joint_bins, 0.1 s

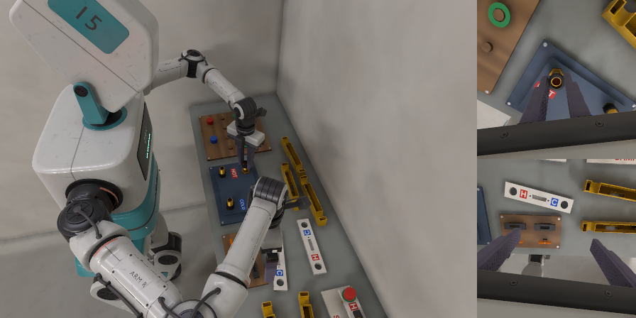R joints 91 51 -87 111 -88 93 -119, 426 -217 167, 0 0 -100, 0 -100 0, 128. L joints 72 49 -84 109 -104 87 -71, 425 210 55, 0 0 -100, 75 -66 0, 27. Torso joints 388. Base. Camera 325 -643 991, 6 68 -73, 99 -10 -2

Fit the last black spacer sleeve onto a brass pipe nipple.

128 128 128 128 128 128 128 255 127 128 128 127 127 127 128 1 128 128 128 128
